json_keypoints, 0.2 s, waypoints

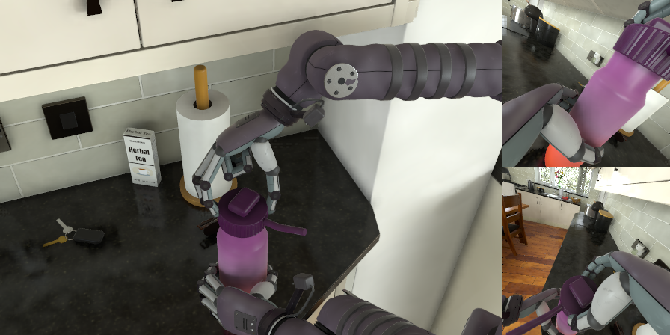R 542 82 292, -19 32 -93, 80 60 5, 67, tips 16 0 140, 25 83 141, 7 82 140, -9 37 58, -23 36 52. L 540 81 128, 49 -77 -42, -85 -53 -1, 68, tips 15 -2 140, 21 -85 141, 4 -87 141, -13 -89 136, -28 -82 120. Camera 193 578 934, 41 -61 -68, -83 -56 0
{"right": {"points": [564.2, 43.8, 403.3, 506.9, 56.3, 290.0, 576.4, 108.6, 294.0], "thumb": [15.9, 0.4, 140.3], "index": [24.6, 82.6, 140.8], "middle": [6.6, 82.3, 140.5], "ring": [-9.2, 36.6, 57.8], "little": [-23.1, 36.0, 51.9]}, "left": {"points": [482.0, 173.5, 178.6, 502.9, 57.9, 128.0, 577.7, 104.7, 129.0], "thumb": [15.3, -2.4, 139.8], "index": [20.6, -84.6, 140.5], "middle": [4.2, -86.7, 140.6], "ring": [-12.8, -89.2, 136.2], "little": [-27.9, -81.8, 120.5]}}

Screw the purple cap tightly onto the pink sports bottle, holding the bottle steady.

{"right": {"points": [575.9, 36.8, 392.2, 514.7, 59.5, 285.2, 572.8, 103.0, 285.8], "thumb": [18.6, 44.9, 132.2], "index": [21.8, 57.3, 135.6], "middle": [6.0, 59.3, 134.1], "ring": [-9.2, 36.7, 57.9], "little": [-23.1, 36.0, 52.0]}, "left": {"points": [481.5, 173.8, 177.9, 508.6, 62.2, 127.3, 570.7, 101.0, 128.0], "thumb": [13.9, -44.3, 132.8], "index": [19.7, -58.3, 135.4], "middle": [4.1, -70.4, 137.3], "ring": [-12.2, -80.8, 135.7], "little": [-27.8, -80.1, 120.5]}}
